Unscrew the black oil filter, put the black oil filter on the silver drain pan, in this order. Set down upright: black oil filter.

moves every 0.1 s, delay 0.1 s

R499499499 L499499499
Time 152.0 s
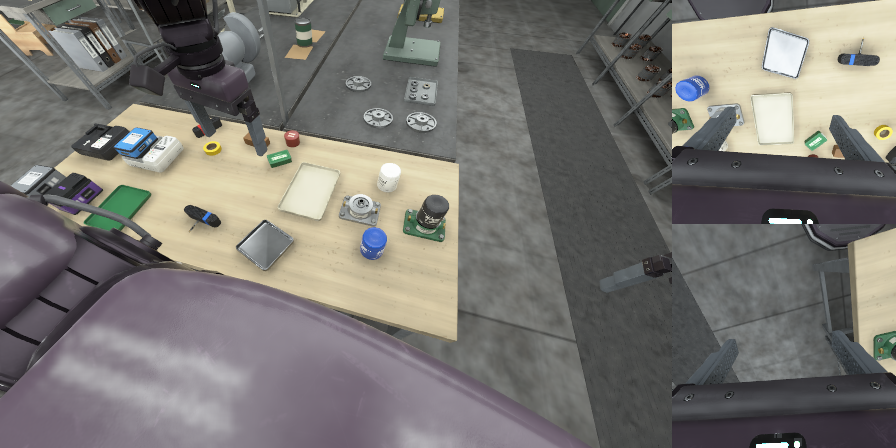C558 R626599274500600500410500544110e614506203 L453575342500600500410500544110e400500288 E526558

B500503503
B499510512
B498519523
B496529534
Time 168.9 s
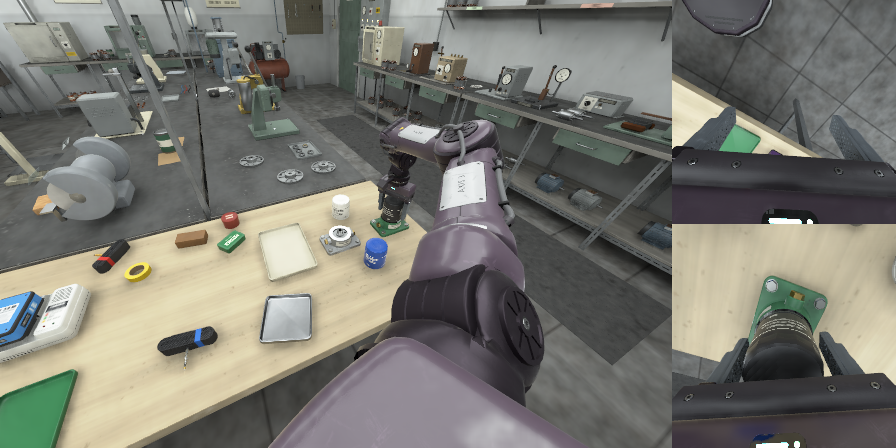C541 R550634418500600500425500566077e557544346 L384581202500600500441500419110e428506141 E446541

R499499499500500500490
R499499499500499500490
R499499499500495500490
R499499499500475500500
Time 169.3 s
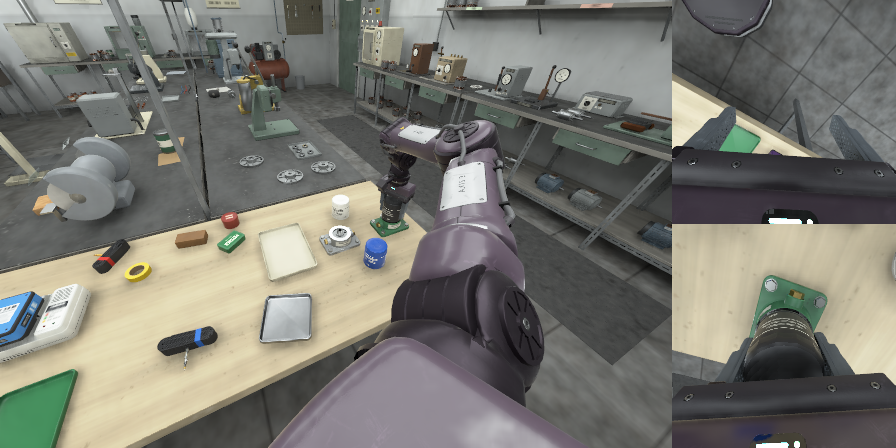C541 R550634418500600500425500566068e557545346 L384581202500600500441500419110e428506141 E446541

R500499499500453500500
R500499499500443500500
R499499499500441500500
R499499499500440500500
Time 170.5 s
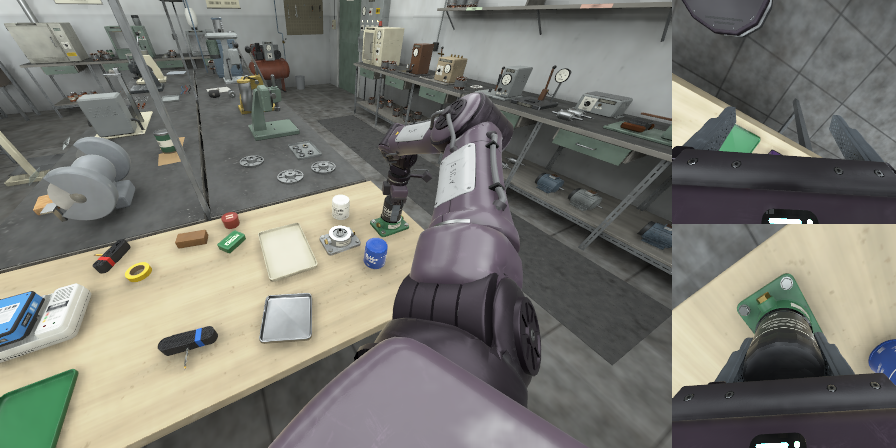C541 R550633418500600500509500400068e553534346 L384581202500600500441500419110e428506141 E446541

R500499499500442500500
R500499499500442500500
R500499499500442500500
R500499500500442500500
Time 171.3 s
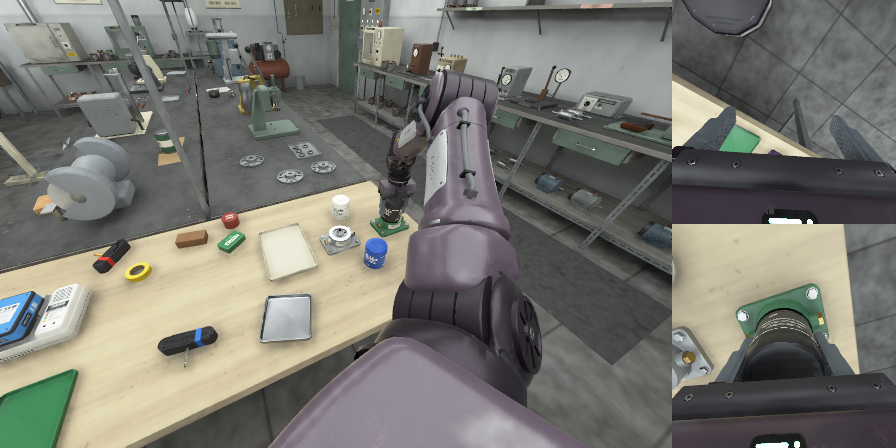C541 R550633418500600500595500532068e543526345 L384581202500600500441500419110e428506141 E446541

R499498500500442500500
R499497500500442500500
R499496499500442500500
R499496499500442500500
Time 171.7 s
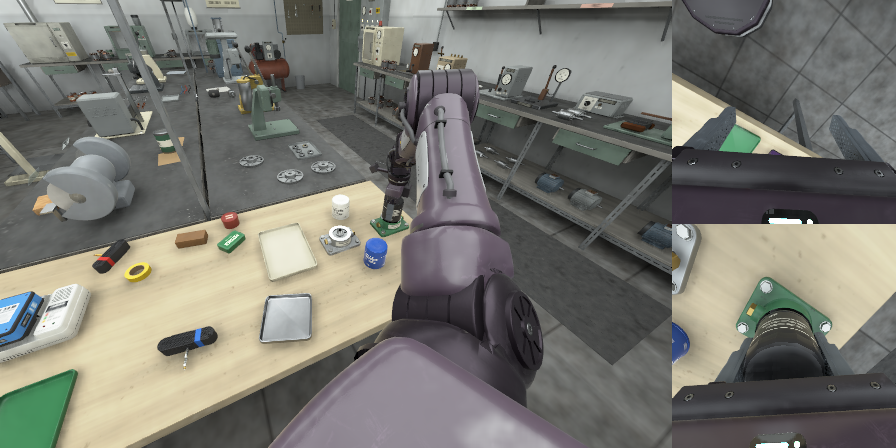C541 R550633418500600500534500594068e537525346 L384581202500600500441500419110e428506141 E446541

R499495499500444500500
R499494499500453500500
R499494499500465500500
R499494499500481500500
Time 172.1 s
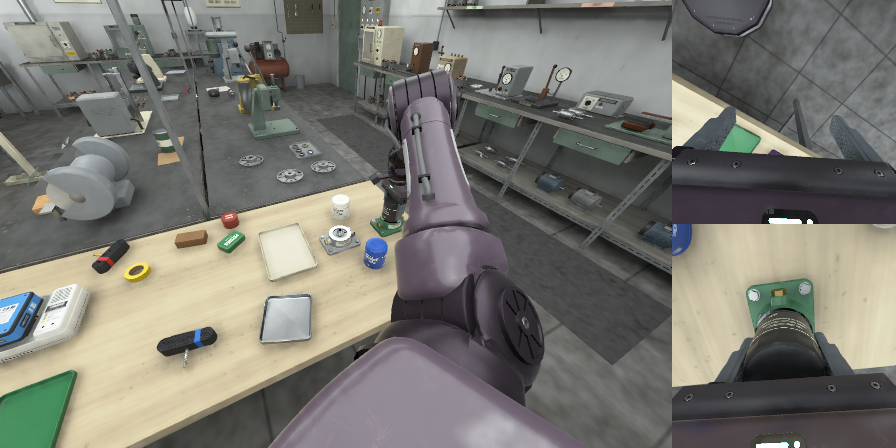C541 R550633417500600500455500589068e532527346 L384581202500600500441500419110e428506140 E446541

hold
hold
R499494499500500500514
R499494499500500500513
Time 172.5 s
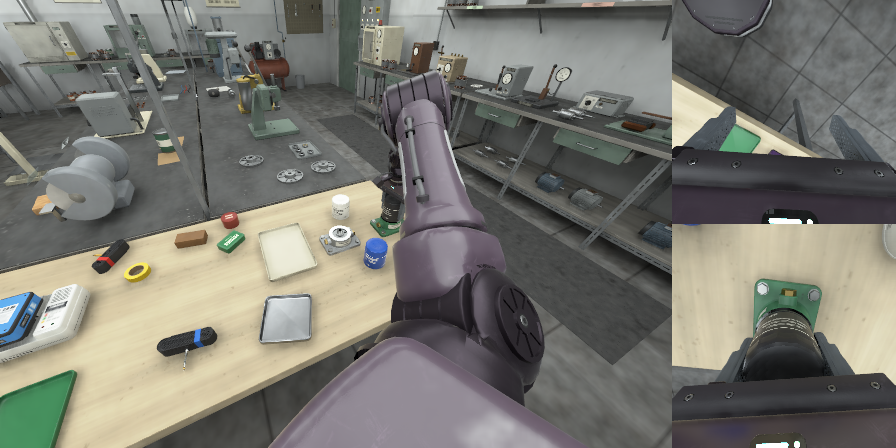C541 R550633417500600500440500580068e531527346 L384581201500600500441500419110e428506140 E446541

hold
hold
R502500497499505500500
R502501498500526500500
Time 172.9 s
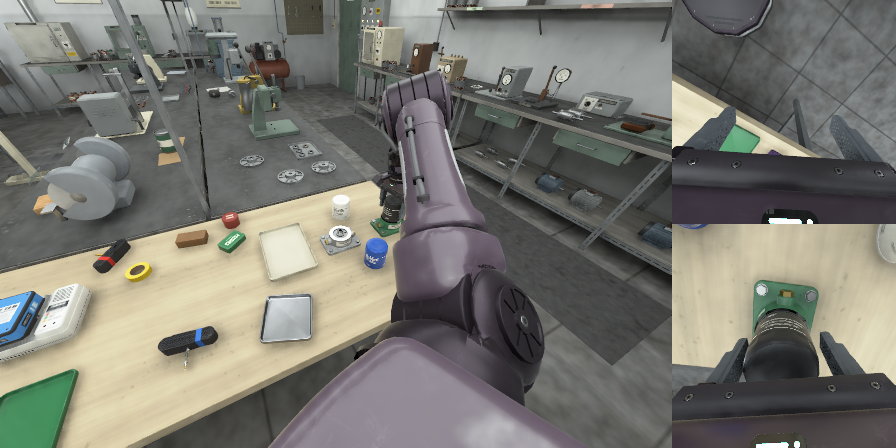C541 R550631418500600500440500580082e531527347 L384581202500600500441500419110e428506141 E446541

R502501499500547500500
R500499498500556500500
R500499498500558500500
R500499498500558500500
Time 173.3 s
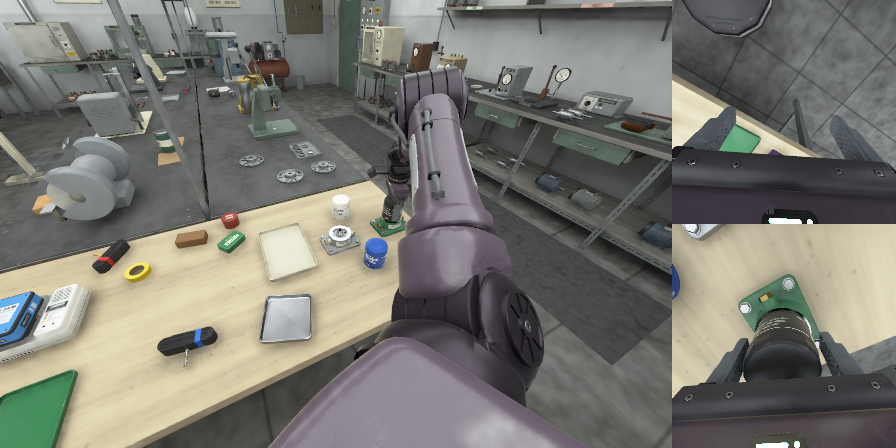C541 R550632418500600500507500600081e535525346 L384581202500600500441500419110e428506140 E446541

R500499499501558500500
R501499499501558500500
R501499499500558500500
R501499498500558500500
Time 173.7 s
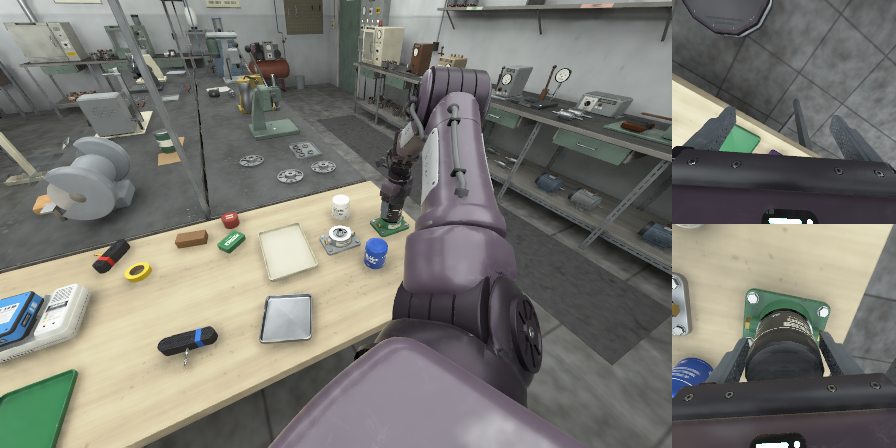C541 R550632418500600500583500556081e541524345 L384581202500600500441500419110e428506141 E446541

R500499498500557499500
R500499499500557499500
R500499499500558500500
R500499499500558500500
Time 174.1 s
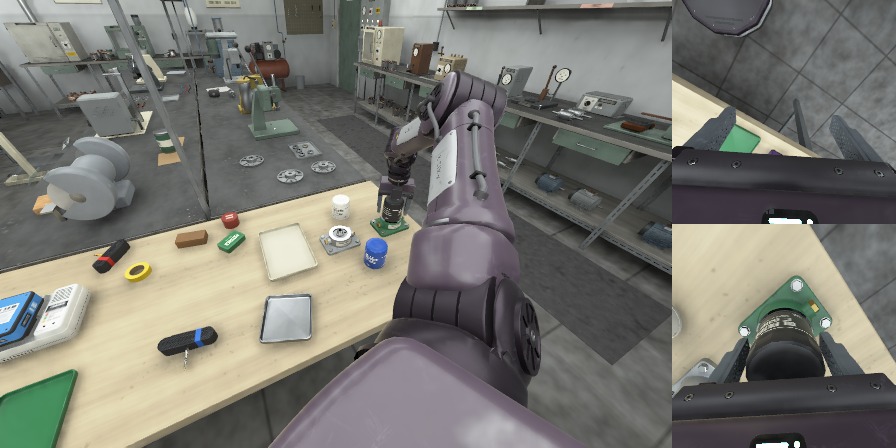C541 R550632418500600500596500471081e547527345 L384581202500600500441500419110e428506141 E446541

R500499498500558500500
R501499498500557500500
R501499498500557500500
R500499498500558499500
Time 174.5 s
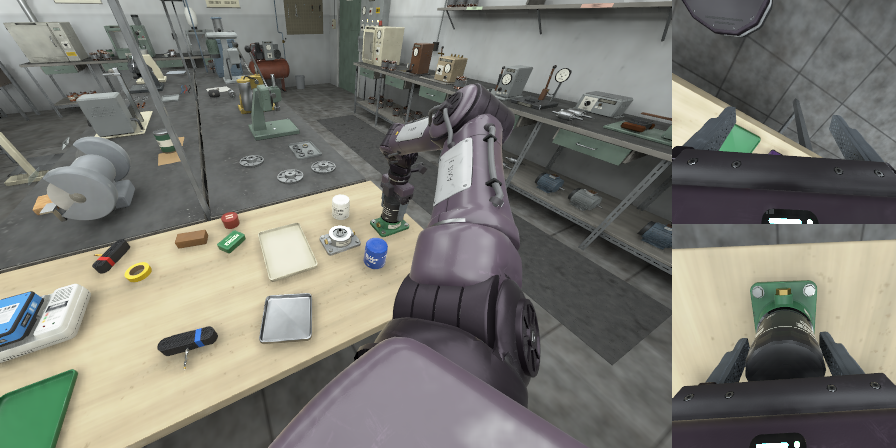C541 R550632418500600500537500407081e552532345 L384581202500600500441500419110e428506141 E446541

R500499499500558499500
R501499499500557500500
R501499498500557500500
R500499498500558500500
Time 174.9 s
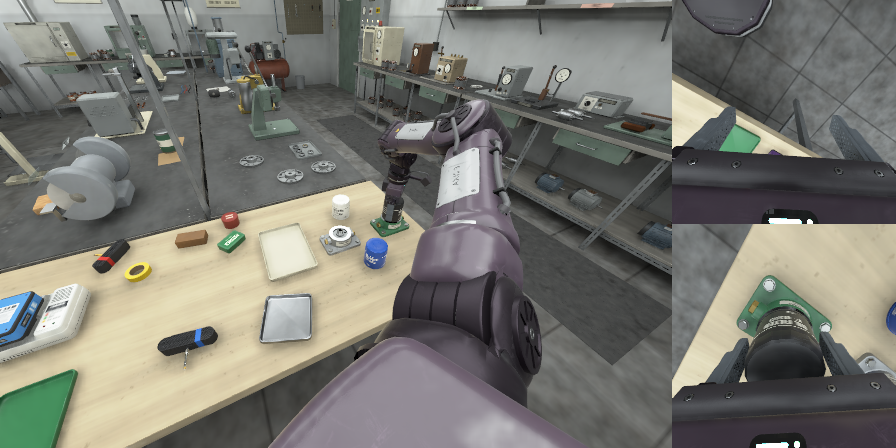C541 R550633418500600500450500413081e555537345 L384581202500600500441500419110e428506141 E446541

R500499498500558500500
R500499498500558500500
R500499498501558500500
R500499498501557500500
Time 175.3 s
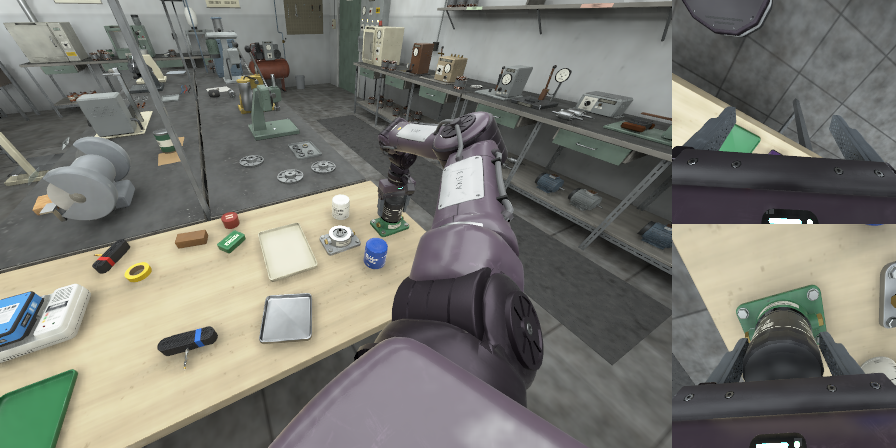C541 R550633418500600500401500485081e556541346 L384581202500600500441500419110e428506141 E446541

R501499498500556500500
R501499499500547500500
R500499499500534500460
R500499498500518500460
